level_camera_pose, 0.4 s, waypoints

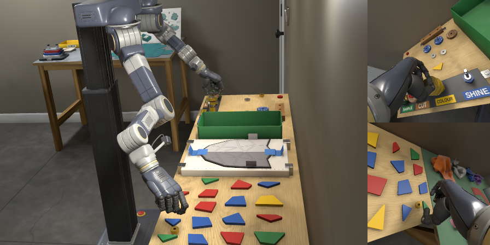R -92 703 1067, 0 100 0, 73 0 -69, 24, tips 16 20 106, 17 74 108, 6 44 74, -10 40 66, -22 39 60. L 89 684 1996, 0 100 -1, -100 0 0, 0, tips 22 -39 102, 20 -54 104, 7 -44 65, -10 -42 57, -22 -41 52. Base. Camera 775, -3 38 93, 100 8 0
R477676517500600500573500431024t500500500i500500500m500500500r500500500l500500500 L522671749500600499400500500000t500500500i500500500m500500500r500500500l500500500 B500500500

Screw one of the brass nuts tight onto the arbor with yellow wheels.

R477675517500600500573500431024t500500501 L521671750500600500403500476027t493523504i497481505m500500509r500501506l501502504
